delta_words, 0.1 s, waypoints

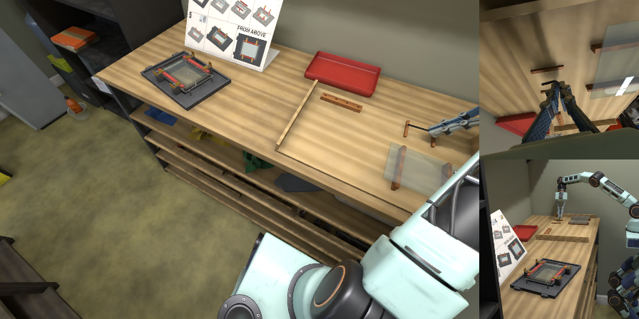R 599 450 386, -37 90 21, -42 3 -91, 5. Base. Head 30 58. Camera 1393, 0 85 53, 100 0 0

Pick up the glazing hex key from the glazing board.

R left 50 up 10 away 20 tipaway 13 ccw 19 tipright 2 close 5 B500500500 E502501
